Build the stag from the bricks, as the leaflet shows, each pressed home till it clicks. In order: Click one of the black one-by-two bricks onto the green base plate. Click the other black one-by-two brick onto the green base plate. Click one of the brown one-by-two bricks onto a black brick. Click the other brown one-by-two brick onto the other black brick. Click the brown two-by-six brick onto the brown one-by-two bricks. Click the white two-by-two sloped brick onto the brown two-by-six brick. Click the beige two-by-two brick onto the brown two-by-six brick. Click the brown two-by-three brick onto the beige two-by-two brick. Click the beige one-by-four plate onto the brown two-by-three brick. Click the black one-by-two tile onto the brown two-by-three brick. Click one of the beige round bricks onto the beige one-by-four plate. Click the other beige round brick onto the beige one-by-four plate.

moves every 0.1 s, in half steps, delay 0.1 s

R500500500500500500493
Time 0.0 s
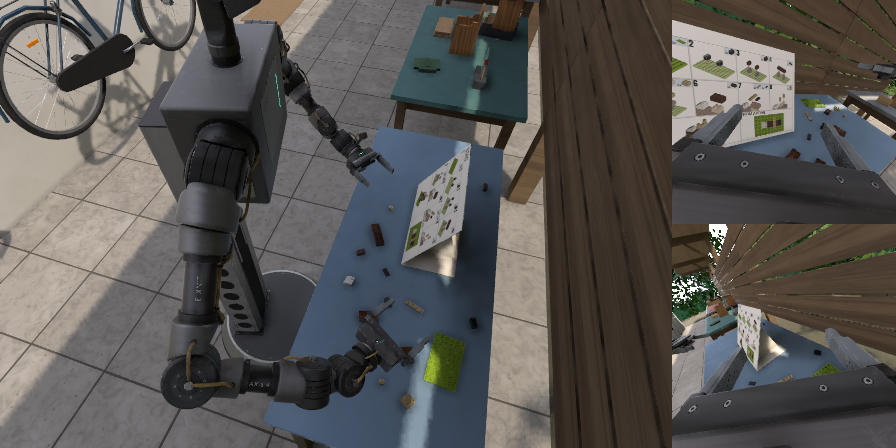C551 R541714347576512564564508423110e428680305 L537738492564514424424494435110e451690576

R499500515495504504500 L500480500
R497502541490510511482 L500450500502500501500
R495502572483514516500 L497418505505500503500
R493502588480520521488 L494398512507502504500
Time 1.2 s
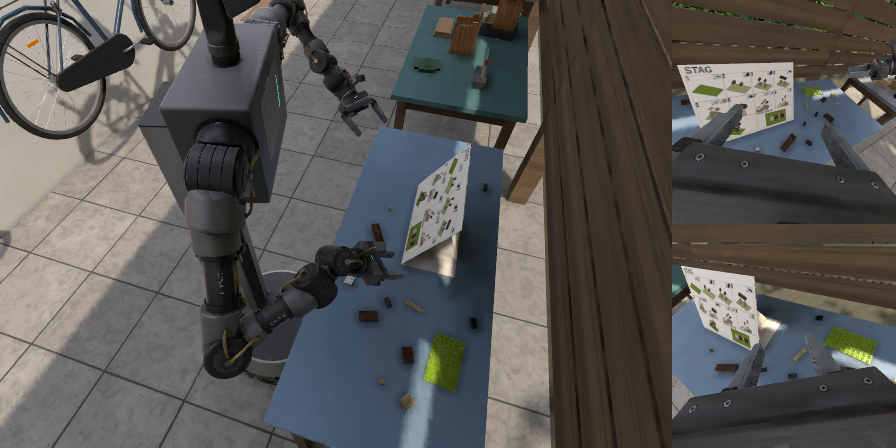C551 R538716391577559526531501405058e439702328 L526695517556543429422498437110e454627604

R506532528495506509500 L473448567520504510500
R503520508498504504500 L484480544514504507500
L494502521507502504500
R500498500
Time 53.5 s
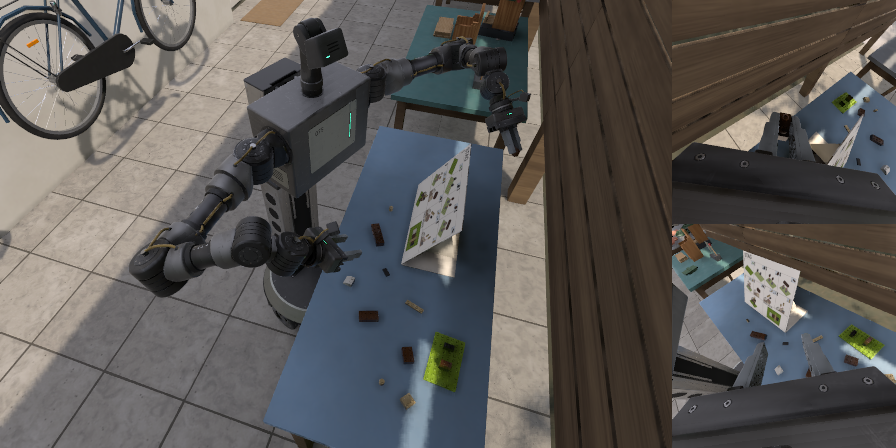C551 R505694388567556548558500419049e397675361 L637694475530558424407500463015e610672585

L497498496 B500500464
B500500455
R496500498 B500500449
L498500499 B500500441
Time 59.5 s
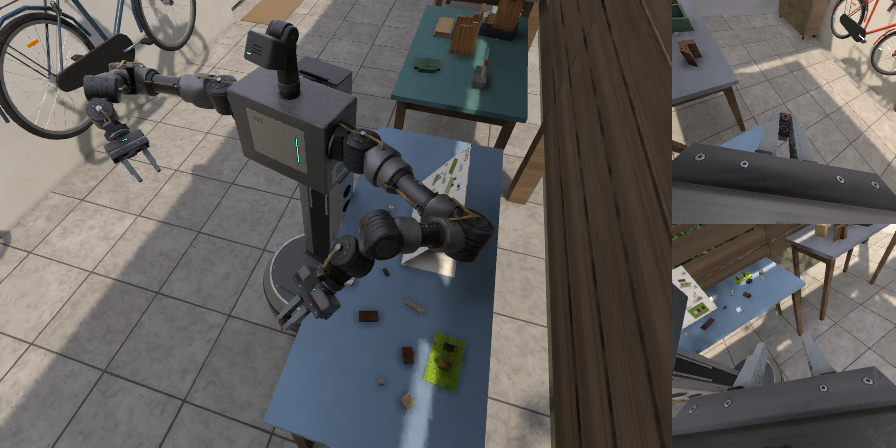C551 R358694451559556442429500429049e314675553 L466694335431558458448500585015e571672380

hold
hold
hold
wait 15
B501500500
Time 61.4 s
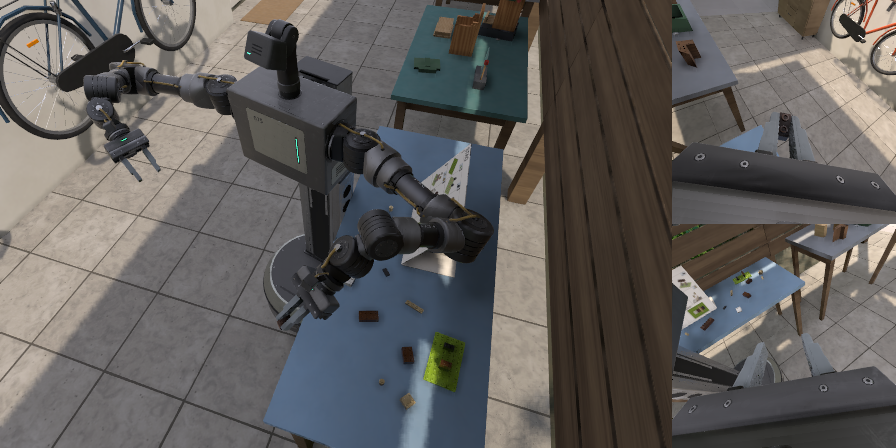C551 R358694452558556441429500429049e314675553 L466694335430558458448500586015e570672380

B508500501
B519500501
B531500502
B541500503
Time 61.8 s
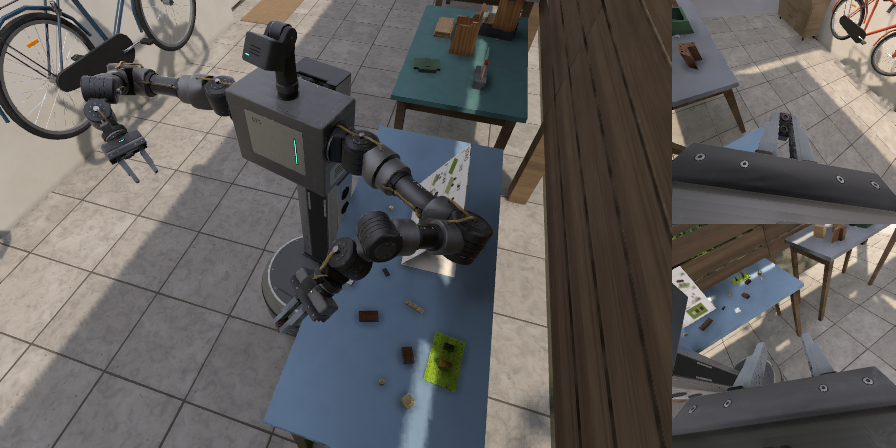C551 R355694446558556441429499429049e310675547 L463694331430558458448500585015e567672374

B551500505
B559500505
B565500506
B567500506
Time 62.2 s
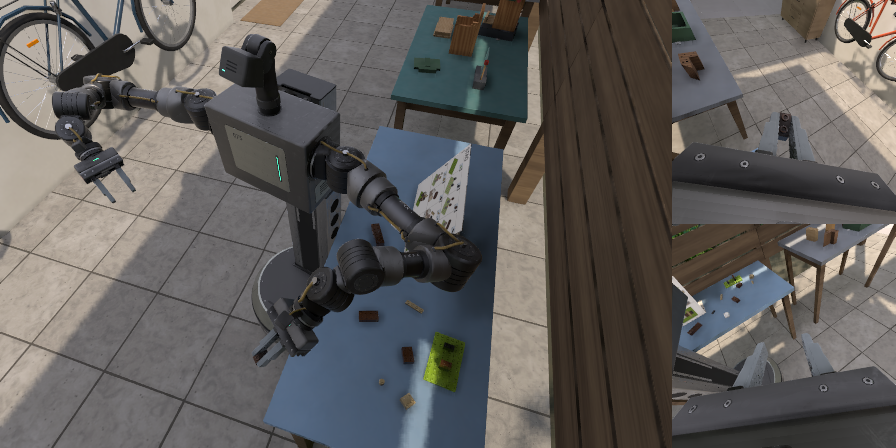C551 R342694424559556442430500428049e297675525 L452694310431558457447500585015e556672356

B568501506
B569501506
B564500504
B559500503
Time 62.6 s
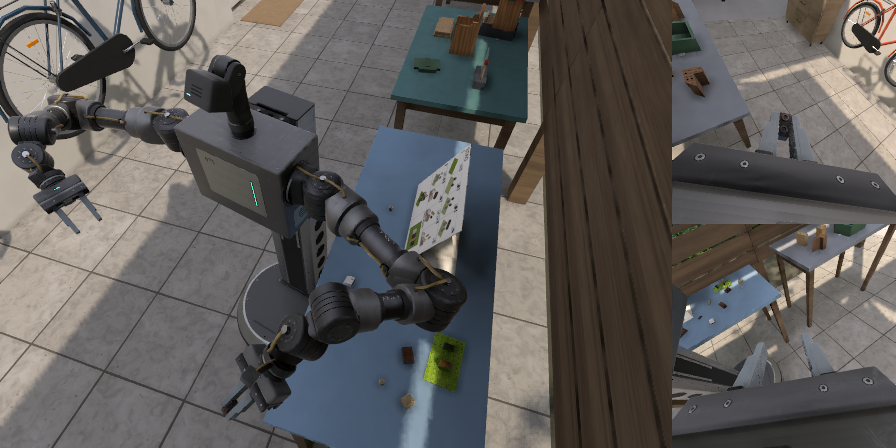C551 R328694398560556443432500427049e281675499 L440695285432559456446500584015e543672333

B551500504
B542500505
B531500502
B520500502
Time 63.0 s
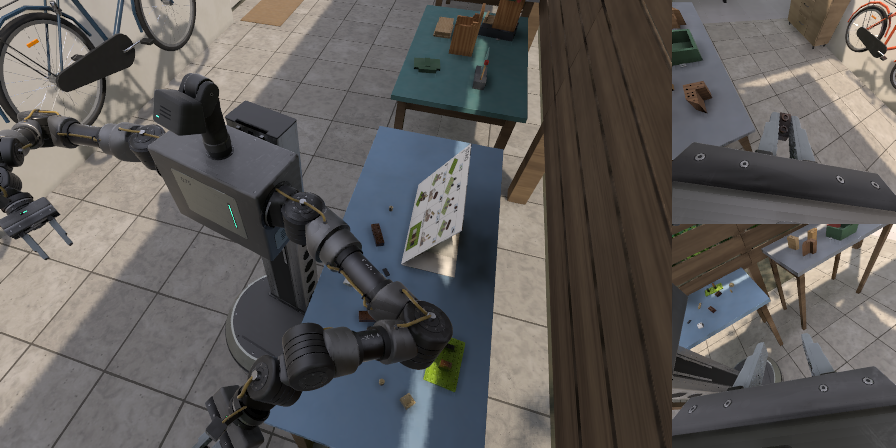C551 R319694381561556444432500426049e272675481 L432695269432559455445500583015e535672319

hold
B501500504
B499500511
B500500520
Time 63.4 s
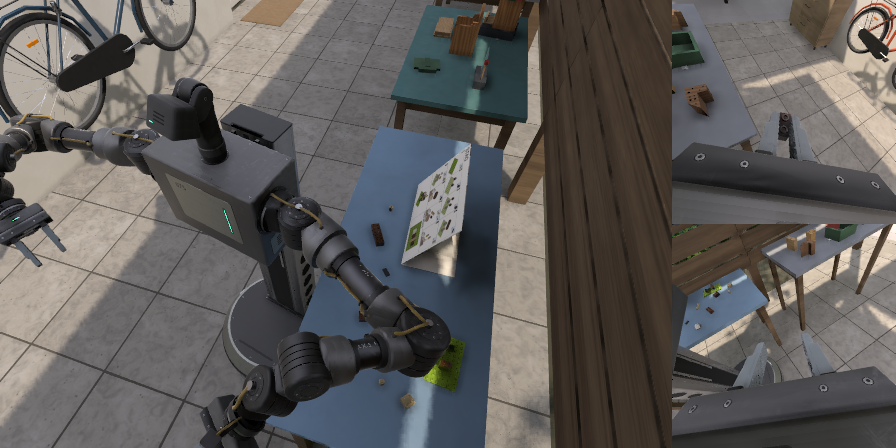C551 R319694379561556445433500426049e270675479 L433694268433558455444500583015e535672317

B500500528
R501502494 L503504495 B500500535
B500500542
B500500550
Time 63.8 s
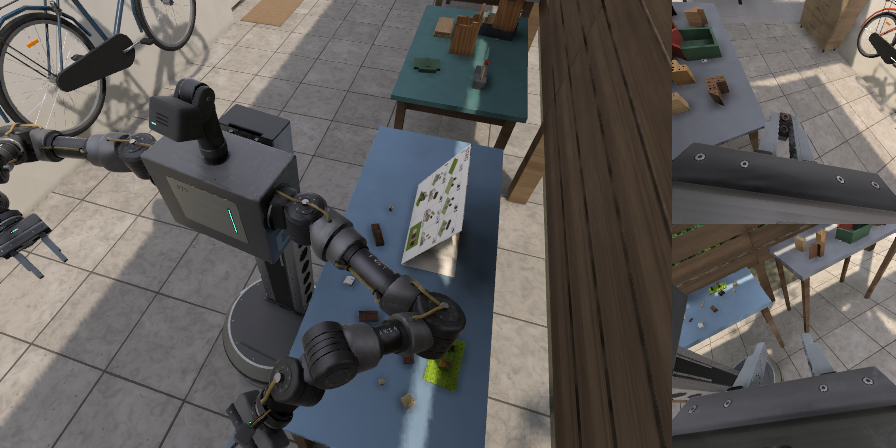C551 R325694369566556450439500420049e268675467 L448695269437559449437500578015e543672326

R502498501 B499500556
L502500501 B499500562
B500500567
B501500572
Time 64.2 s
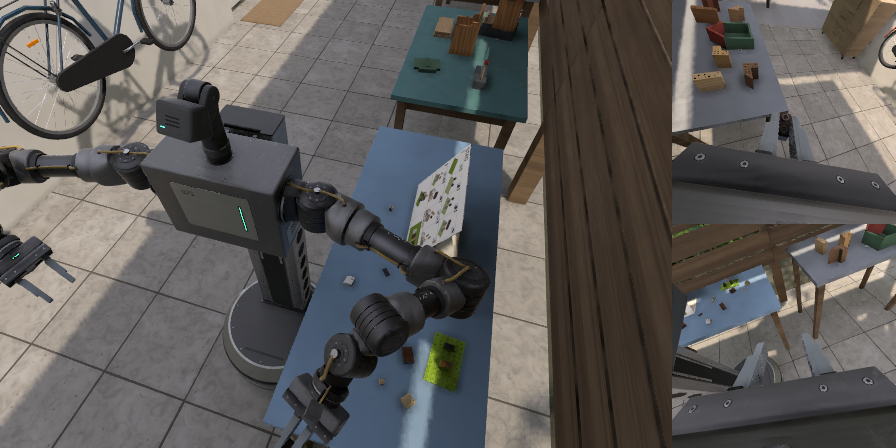C551 R340694351574556464456500410049e266675433 L481694277448558438423500564015e565672353

R503500499 B500500575
L502498501 B500500580
B500500583
B500500586
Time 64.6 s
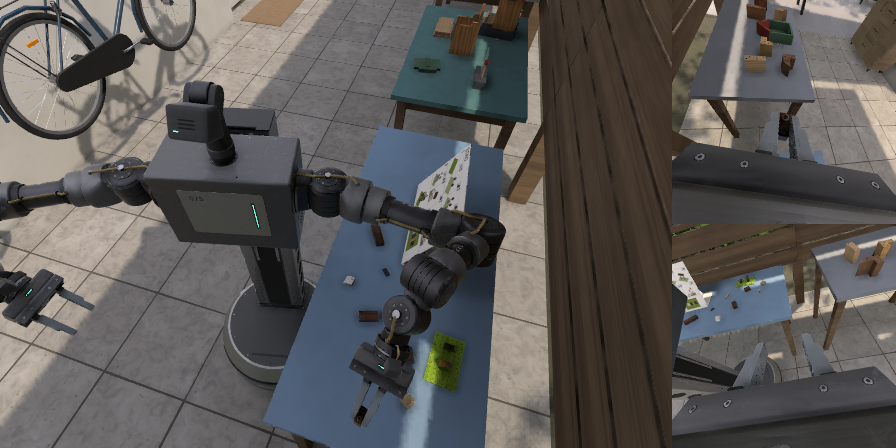C551 R359694335580556479474500403049e269675406 L511694290461558429412500548015e577672377

B500500586
B500500588
B500500587
B500500587
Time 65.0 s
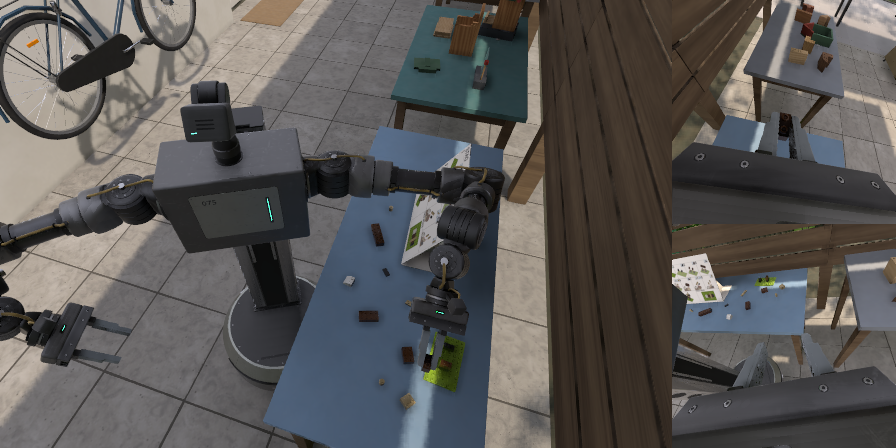C551 R392694320583556502503500400049e287675358 L550694320483558421402500521015e589672427

B500500585
B500500583
B500500579
B500500576
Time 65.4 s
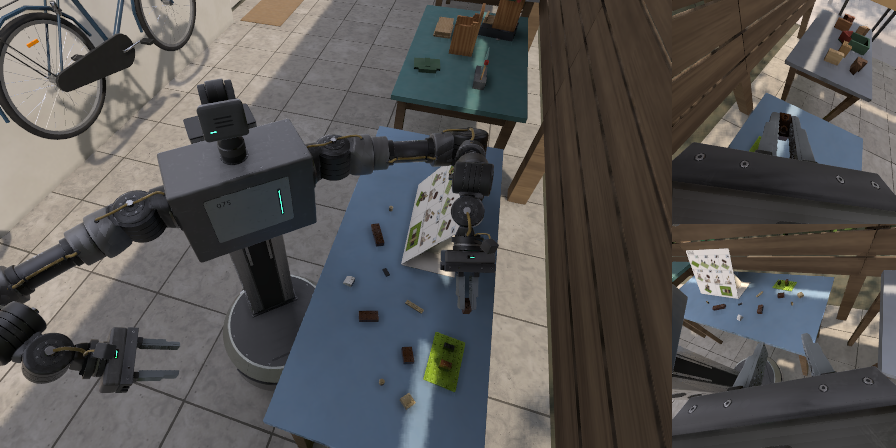C551 R421694315580556522527500404049e311675327 L575694353502558419400500497015e588672466

B500500571
L498500499 B500500567
B500500562
B500500556
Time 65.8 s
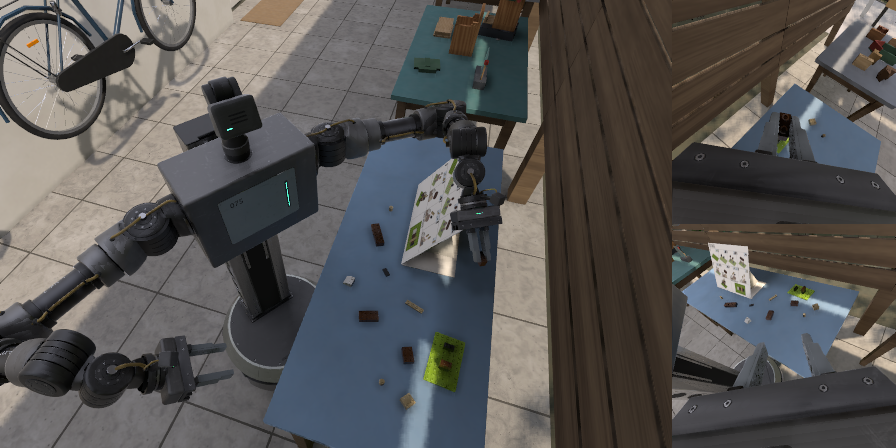C551 R446694316574556537545500411049e335675306 L589694383518558421403500478015e579672496

R498500499 B500500548
B500500542
B500500534
L499500497 B500500527
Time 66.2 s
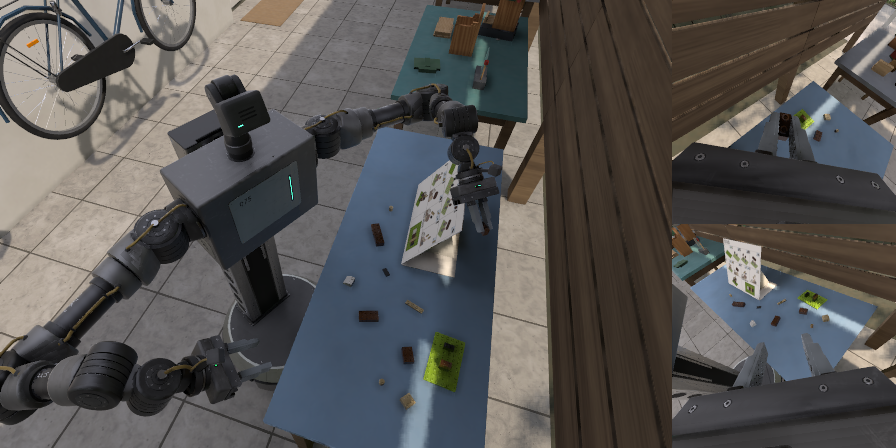C551 R461694320569556546556500417049e353675295 L595694404528558424406500466015e571672515

R498500499 L499500497 B500500518
B500500511
R496500498 L499498497
L499498497
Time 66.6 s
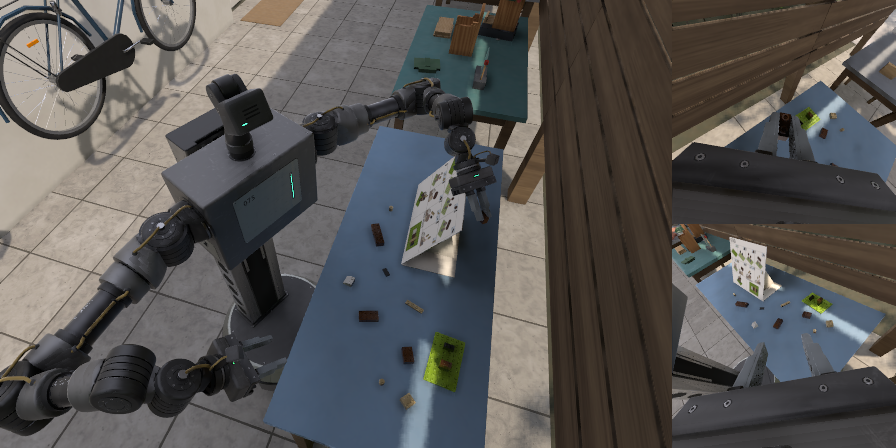C551 R465694321567556549559500419049e357675293 L596694410531558425407500462015e568672520

hold
hold
hold
L496518478500492500500
L492536453500482500500
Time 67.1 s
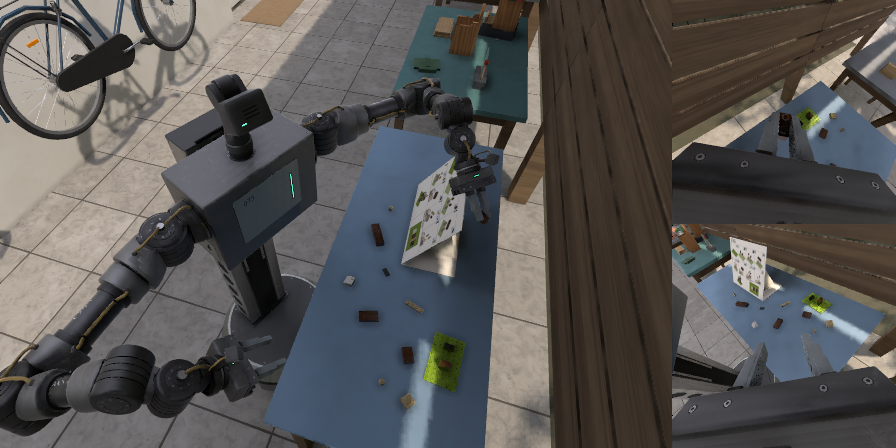C551 R465694321567556549559500419049e357675293 L596694410531558425407500462015e568672520

L487556428500472500500
L485566418500466500500
L483570410500464500500
L484572413501464498500
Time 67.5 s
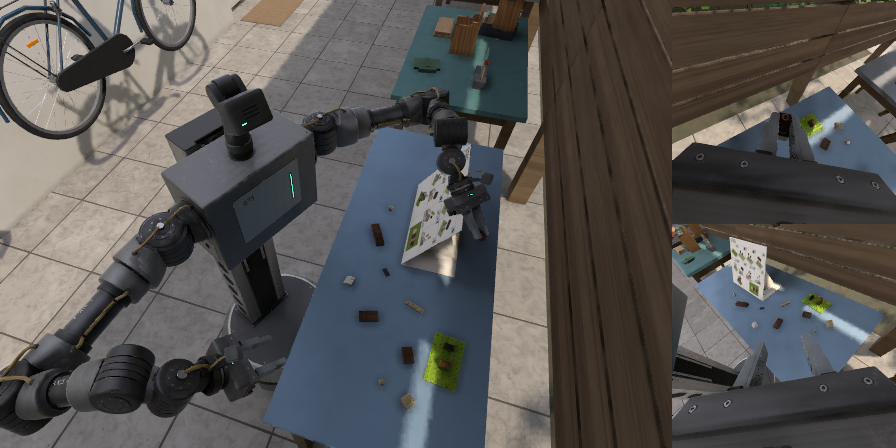C551 R465694321567556549559500419049e357675293 L594703398542559430414499448015e574674506

L484578418501466498500e524514351
L484584425500466500500e514500354
L484590429500468500500e499490356
L486596435500472500500e490500360
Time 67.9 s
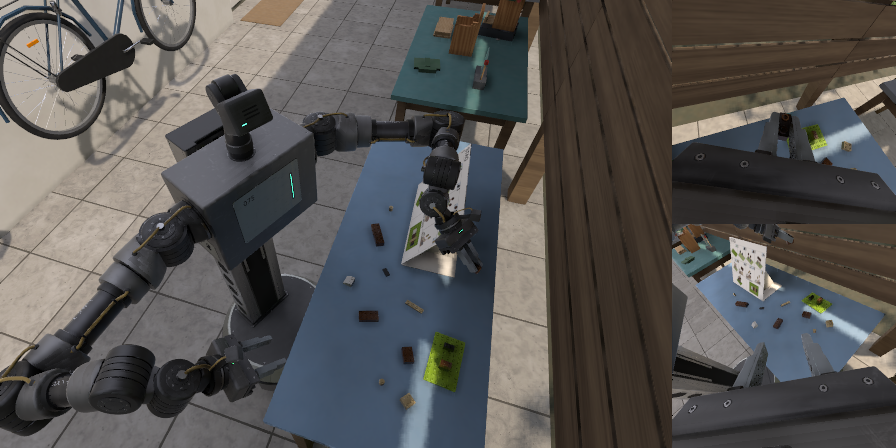C551 R465694321567556549559500419049e357675293 L591718382556559442428499430015e579677479

Re500500500 L486598439501474498500e483510370
L488604444500476500500e475532382
L490600445500476500500e470546391
L489612452502478501500e464568403
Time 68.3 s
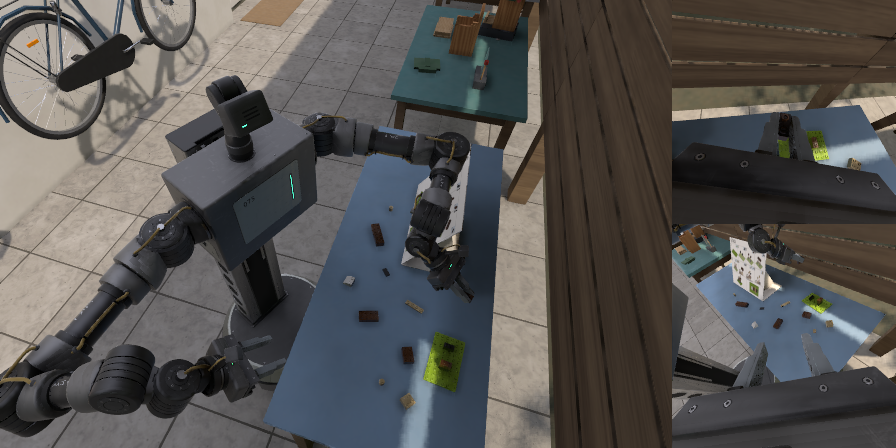C551 R465694320567556549559500419049e357676293 L588739369567558454443500418015e575682449

L489608452500478500500e460570412
L490606454500480500500e454578427
L490606457500482500500e452578440
L490604461500484500500e454568445
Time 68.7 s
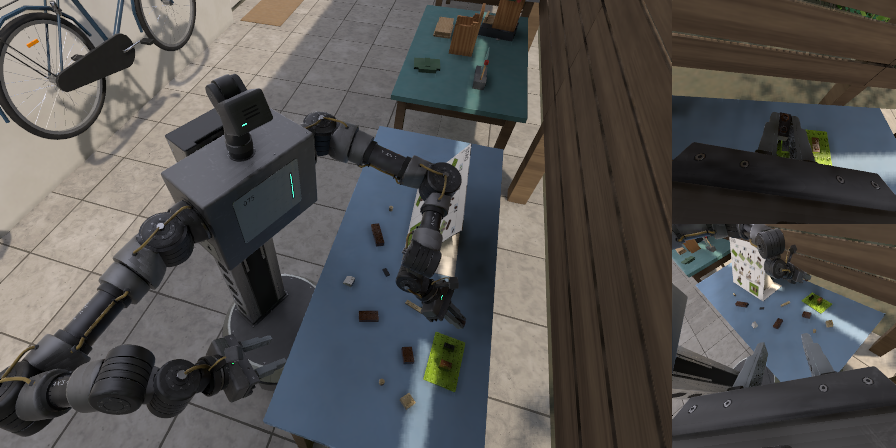C551 R465694321567556549559500419049e357676293 L586760359572559464455500411015e566696434

L494590477500488500500
L497574489
L499548497
L500528500
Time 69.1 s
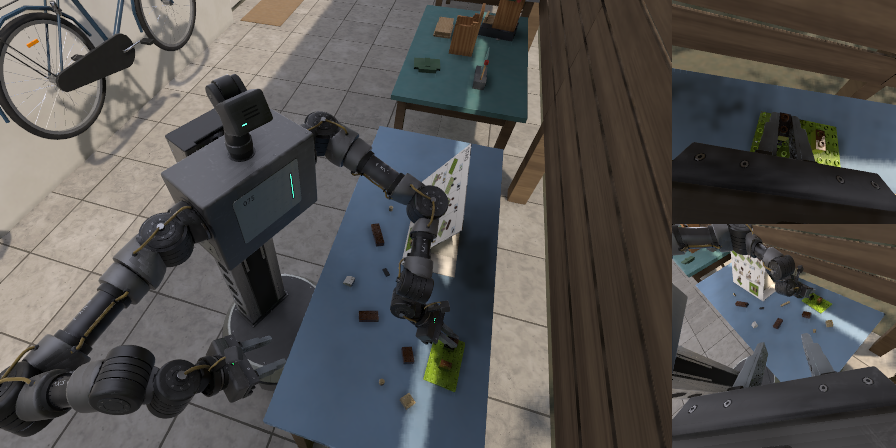C551 R465694320567556549559500419049e357676293 L585776355575558469462500408015e560703428

L502512501
hold
L500502500
hold
